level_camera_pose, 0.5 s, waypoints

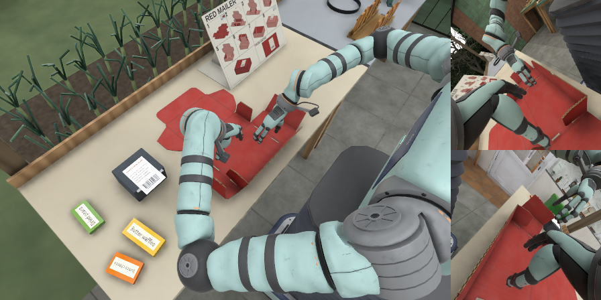R 164 739 536, -2 100 2, -83 0 -56, 62, tips 13 4 105, 17 78 106, 4 80 106. L 29 666 439, -1 100 -1, -67 -1 -75, 81, tips 13 9 104, 18 -87 105, 4 -88 106. Base. Camera 829, 2 84 54, 100 -3 0
R541685384498600502417500444062t500500500i500500500m500500500 L507666360499600499433499425081t500500500i500500500m500500500 B500500500

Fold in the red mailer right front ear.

R550680383504600499403504476061t500499500i500499500m500498500 L517674373497600497433496425081i500499500 B500499500
